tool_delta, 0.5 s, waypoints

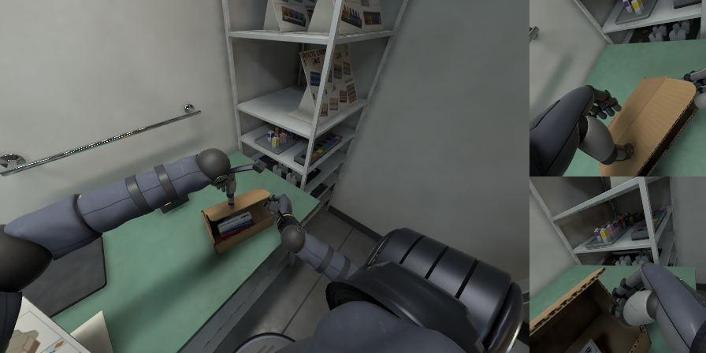R 9 533 447, -65 52 55, 59 -12 80, 0, tips 13 37 125, 21 53 126, 4 49 123, -12 47 121, -28 49 110. L -108 433 387, 1 100 -6, 16 -6 -99, 57, tips 15 -11 124, 21 -83 125, 4 -83 125, -12 -84 121, -28 -85 109. Base. Head -34 42. Camera 1442, 0 67 75, 100 0 0

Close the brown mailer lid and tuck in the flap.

R495499503501499500501t496522491i498483493m500499499r500501501 L501504530536500500501t500501501i500500501m500500500l500500501 B500500500
